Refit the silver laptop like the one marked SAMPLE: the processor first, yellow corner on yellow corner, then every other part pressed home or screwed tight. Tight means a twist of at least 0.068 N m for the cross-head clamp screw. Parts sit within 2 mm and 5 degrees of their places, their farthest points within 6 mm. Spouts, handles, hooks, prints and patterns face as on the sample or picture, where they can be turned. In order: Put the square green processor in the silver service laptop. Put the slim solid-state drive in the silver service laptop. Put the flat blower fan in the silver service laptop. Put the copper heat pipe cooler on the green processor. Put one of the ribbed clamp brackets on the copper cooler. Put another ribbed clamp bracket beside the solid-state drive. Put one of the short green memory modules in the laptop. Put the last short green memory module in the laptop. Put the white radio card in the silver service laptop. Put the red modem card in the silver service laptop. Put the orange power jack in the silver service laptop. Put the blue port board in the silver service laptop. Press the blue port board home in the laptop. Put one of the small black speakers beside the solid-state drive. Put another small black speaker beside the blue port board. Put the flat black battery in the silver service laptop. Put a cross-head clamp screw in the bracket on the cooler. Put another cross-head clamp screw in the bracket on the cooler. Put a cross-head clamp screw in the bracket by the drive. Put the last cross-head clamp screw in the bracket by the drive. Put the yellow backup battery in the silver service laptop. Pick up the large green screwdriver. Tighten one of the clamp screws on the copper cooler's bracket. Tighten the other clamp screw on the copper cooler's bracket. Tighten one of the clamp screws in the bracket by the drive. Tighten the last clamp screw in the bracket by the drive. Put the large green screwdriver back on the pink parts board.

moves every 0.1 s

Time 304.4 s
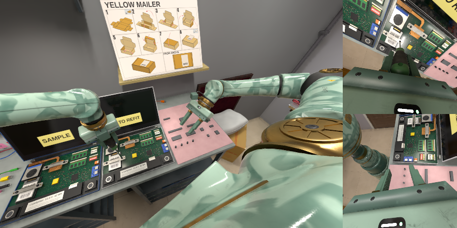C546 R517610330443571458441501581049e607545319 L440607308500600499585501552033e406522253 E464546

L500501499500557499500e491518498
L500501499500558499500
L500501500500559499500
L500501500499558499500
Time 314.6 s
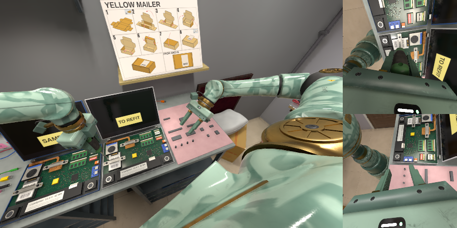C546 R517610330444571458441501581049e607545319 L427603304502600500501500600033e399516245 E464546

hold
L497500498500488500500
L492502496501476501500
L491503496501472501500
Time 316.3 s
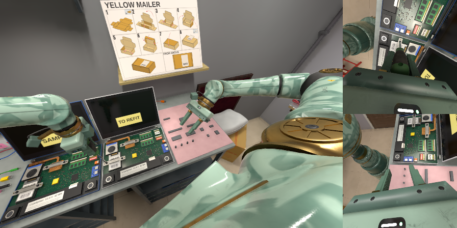C546 R517610330443571458441501581049e607545319 L423607302501600501460500591033e400514245 E464546

L500503499500525500500
L500503500499545500500
L500503500499554499500
L500503499500558499500
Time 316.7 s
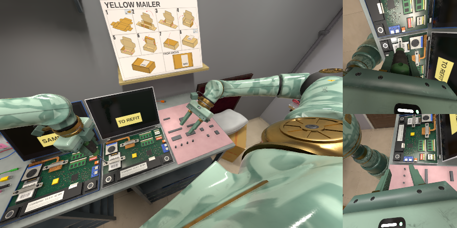C546 R517610330443571458441501581049e607545319 L423607302500600499515501599033e396519244 E464546

L500503499500558499500
L500503499500558499500
L499503500500559499500
L500503500500559499500
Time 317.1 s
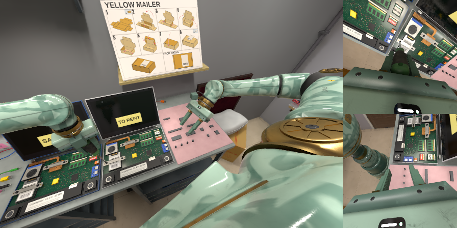C546 R517610330443571458441501581049e607545319 L423607302500600499585501552033e392527242 E464546

L500502500500558500500e495514497
L500502500500558500500
L500502500500558500500
L500502500500558499500
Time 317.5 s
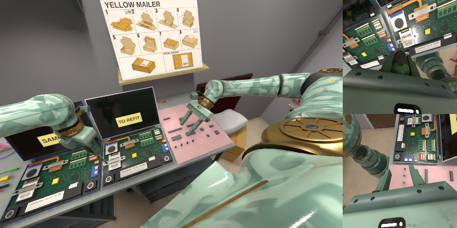C546 R517610330443571458441501581049e607545319 L423607302498600499595501468033e391533241 E464546

L500502500500558499500
L500502500500558499500
L500502500500558500500
L500502499500558500500
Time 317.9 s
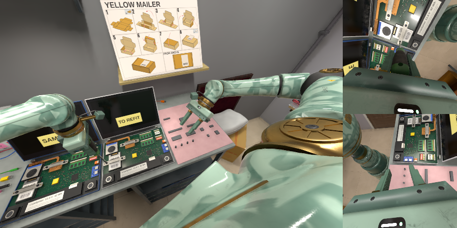C546 R517610330443571459441501581049e607545319 L423607302498600500537501407033e389540240 E464546

L500502499500558499500
L500502499500558499500
L500502500500559499500
L500502500500558499500
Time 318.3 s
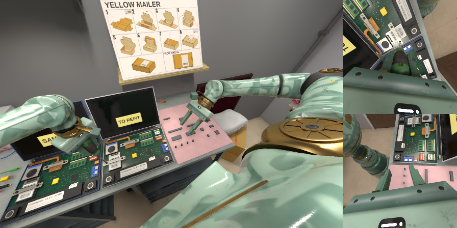C546 R517610330444571459441501581049e607545319 L423607302499600501452500412033e389547238 E464546

L500502499500558500500
L501502499500558500500
L500502499500558499500
L500502500499558499500
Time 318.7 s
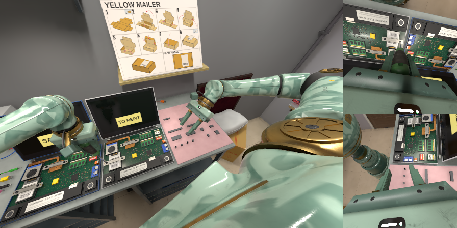C546 R517610330443571458441501581049e607545319 L423607302499600502402500481033e389553237 E464546

L500502499499558499500
L500502499500554500500
L500501499500534500500
hold
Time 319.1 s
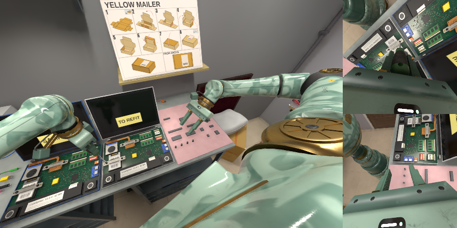C546 R517610330443571458441501581049e607545319 L423607302500600502413499550033e390558237 E464546

hold
L500501499500501500500
hold
hold
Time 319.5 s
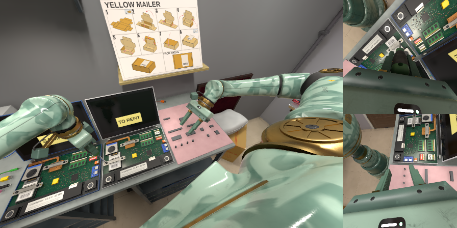C546 R517610330443571458441501581049e607545319 L423607302500600502415499552033e390559237 E464546

L500498500
L500494500499497500500
L500494500500477500500
L500497500500455500500
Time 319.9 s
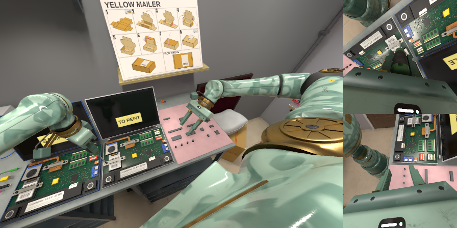C546 R517610330444571458441501581049e607545319 L423605302500600501405500530033e390556237 E464546

L500499500501445500500
L500499500501443500500
L500499499500442500500
L500499499500443500500
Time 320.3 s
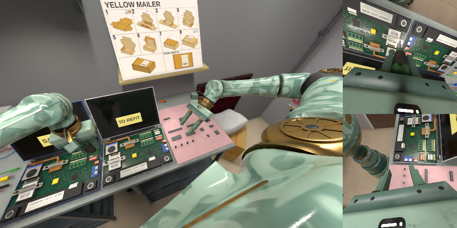C546 R517610330444571458441501581049e607545319 L423605302499600501415500447033e389550237 E464546

L500499500501443500500
L500499500501442500500
L500499500500443500500
L500499500500443500500
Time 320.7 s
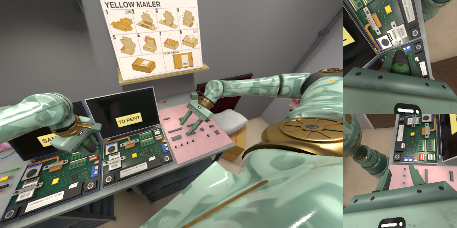C546 R517610330444571458441501581049e607545319 L423605302499600501486501401033e389543238 E464546

L500499499500443500500
L500499499500442500500
L500499499500442500500
L500499500501442500500
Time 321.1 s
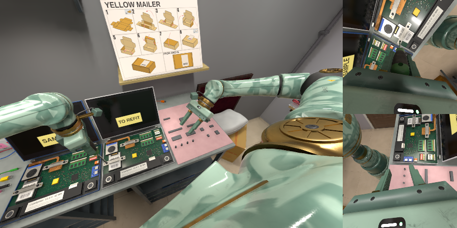C546 R517610330444571458441501581049e607545319 L423605302499600500567501426033e390537240 E464546

L500499500501443500500
L500499499500443500500
L501499499500443500500
L501499499500443500500
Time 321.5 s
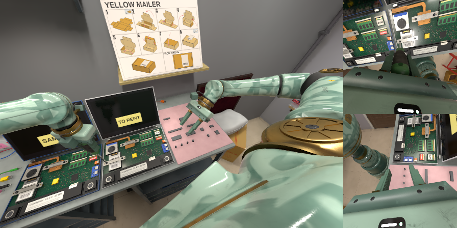C546 R517610330444571458441501581049e607545319 L423605302499600500600501504033e391530241 E464546

L500499499500444500500
L500499500501443500500
L500499500501442500500e509480504
L501500499500446500500
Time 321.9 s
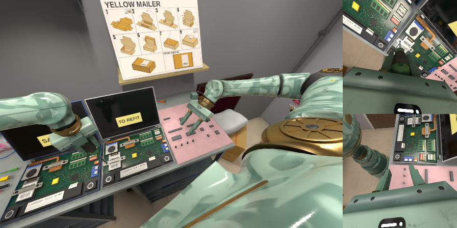C546 R517610330444571458441501581049e607545319 L423605302500600500562500578033e394522242 E464546

L501503499500467500500
L500506500500492500500
L500505500500523500500
L500502499500546500500
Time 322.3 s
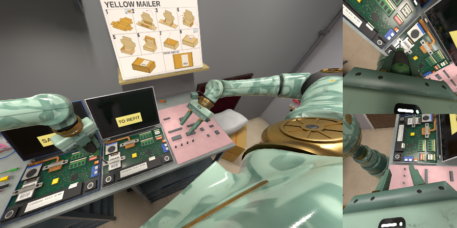C546 R517610330443571459441501581049e607545319 L423607302500600499566501575033e395522243 E464546

L499502499500556499500
L499502500500558499500
L500502500500559500500
L500502500500558500500
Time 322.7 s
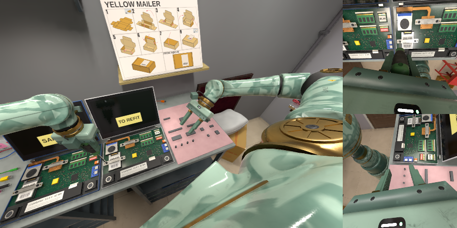C546 R517610330443571458441501581049e607545319 L423607302499600499600501499033e392529241 E464546

L500502500500558499500
L499502500500558499500
L500502499500558499500
L500502499500559499500e497514497
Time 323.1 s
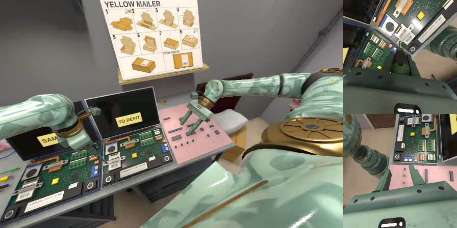C546 R517610330444571458441501581049e607545319 L423607302498600500564501423033e390536240 E464546

L500502500500559500500
L500502500500558500500
L500502500500558499500
L500502499500558499500
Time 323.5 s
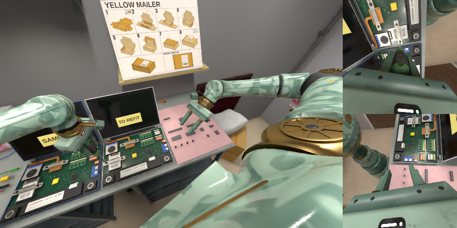C546 R517610330444571458441501581049e607545319 L423607302498600501483500402033e389542239 E464546

L500502499500559499500
L500502499500558499500
L500502499500558499500
L500502499500558500500
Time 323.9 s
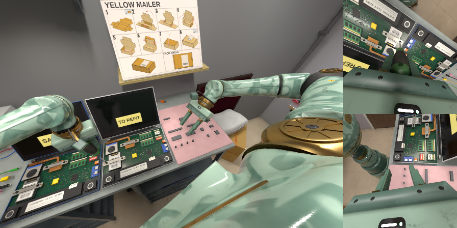C546 R517610330444571458441501581049e607545319 L423607302499600502414500450033e389549238 E464546

L500502499499559500500
L500501500499559499500
L500501499499559499500
L500501499500554499500
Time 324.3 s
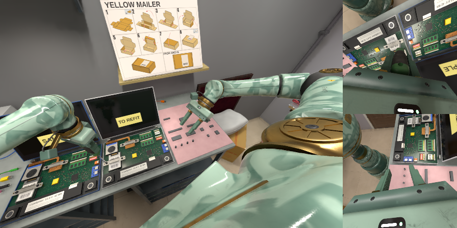C546 R517610330444571458441501581049e607545319 L423607302500600501406500534033e389555237 E464546

L500501499500533500500
L500501499500513500500
hold
hold
L499498500
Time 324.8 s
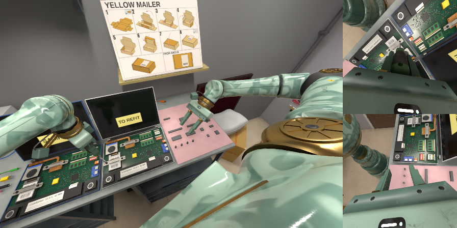C546 R517610330443571458441501581049e607545319 L423607302500600502414499552033e390557237 E464546

L499494500500498500500
L499494500500478500500
L500497499500455500500
L500499499500445500500
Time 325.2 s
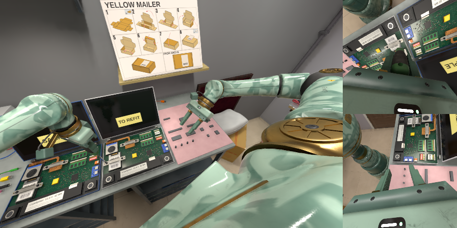C546 R517610330444571458441501581049e607545319 L423606302500600501402500520033e389554237 E464546

L500499500500443500500
L500499500501443500500
L500499500501443500500
L500499499500443500500
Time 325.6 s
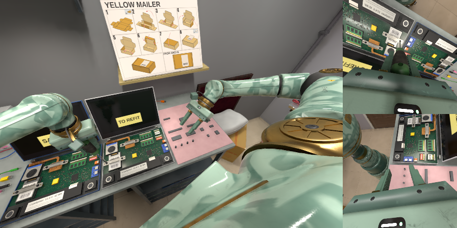C546 R517610330444571458441501581049e607545319 L423606302499600502422501438033e388547238 E464546

L500499499500443500500
L500500500500443500500
L501499500500443500500
L501499499501442500500
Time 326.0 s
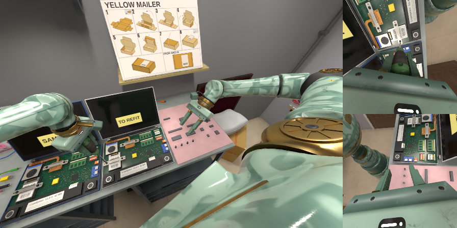C546 R517610330444571458441501581049e607545319 L423606302499600501497501400033e389541239 E464546

L500499499501443500500
L500499499500442500500
L500499500500442500500
L500499500500443500500
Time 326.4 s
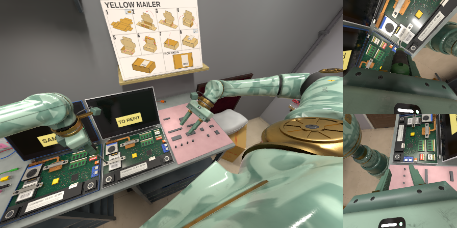C546 R517610330444571458441501581049e607545319 L423606302499600500575501433033e390534240 E464546

L500499500500443500500
L501499499501443500500
L501499499501443500500e506481503
L500499499500443500500
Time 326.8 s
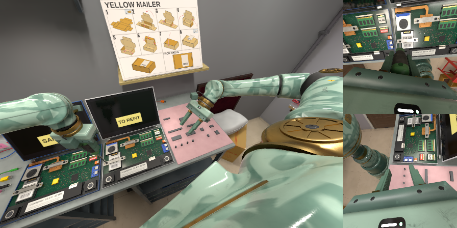C546 R517610330444571458441501581049e607545319 L423606302499600500599501514033e392527241 E464546

L500499500500442500500
L500499500500442500500
L500500499501447500500
L500503499501467500500
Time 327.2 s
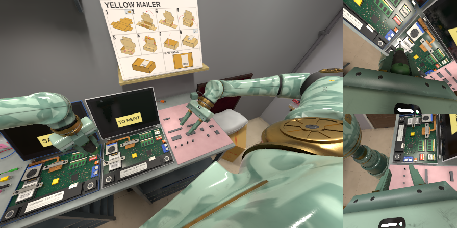C546 R517610330444571458441501581049e607545319 L423606302500600500554500584033e396520243 E464546

L501506499500493500500
L500505499500523500500
L500501500500546500500
L500502500500556500500
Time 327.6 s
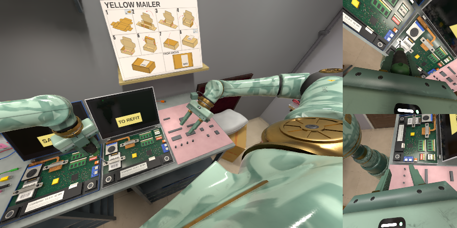C546 R517610330443571458441501581049e607545319 L423607302500600500573500568033e394523243 E464546

L500502500500558500500e494516498
L499502500500558500500
L499502500500558499500
L499502500500558499500
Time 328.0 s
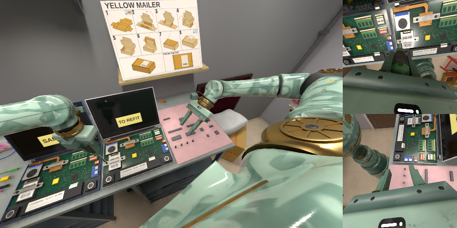C546 R517610330443571458441501581049e607545319 L423607302499600500599501488033e391530241 E464546

L500501500500558500500
L500501500500558500500
L500501500500558500500
L500501500500558499500
